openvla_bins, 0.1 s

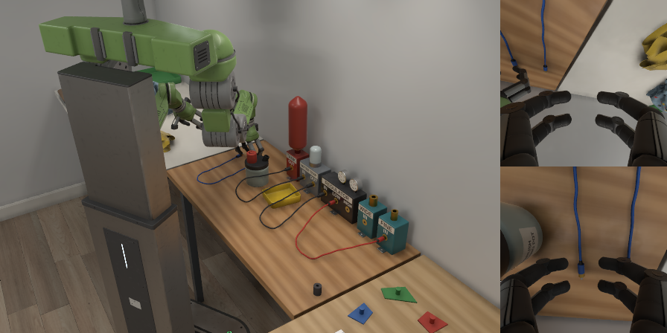R -6 -43 2070, 4 84 54, -64 -39 66, 39, tips 19 -27 131, 18 28 131, -18 28 131, -18 -28 131. L -224 -181 2055, 33 35 88, -85 -29 44, 33, tips 18 25 131, 18 -24 130, -18 -25 130, -18 25 130. Base. Camera 1061, -5 -86 -51

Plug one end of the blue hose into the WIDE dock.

128 129 128 125 128 128 79 128 128 128 128 128 128 128 128 128 128 128 128 128 128 128 128 128 128 67 128 128 128 128 128 128 128 128 128 128 128 128 128 128 128
